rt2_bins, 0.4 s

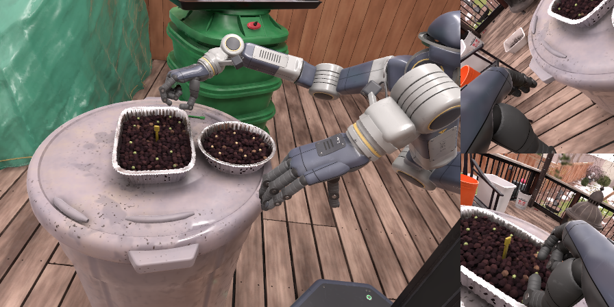R 672 -266 905, 23 45 -86, 82 39 43, 11, tips 17 28 106, 17 65 107, 6 43 74, -10 40 66, -22 39 60. L 390 86 963, 0 0 -100, -100 0 0, 96, tips 15 12 123, 21 -106 124, 4 -106 125, -13 -107 122, -28 -104 102. Camera 529 478 1327, -2 -81 -59, -99 -5 11

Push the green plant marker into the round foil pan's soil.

0 121 112 128 92 97 166 223 128 128 128 128 128 128 128 128 128 128 128 128 128 128 128 128 128 128 128 128 128 0 128 128 128 128 128 128 128 128 128 128 128 128 128 128 128
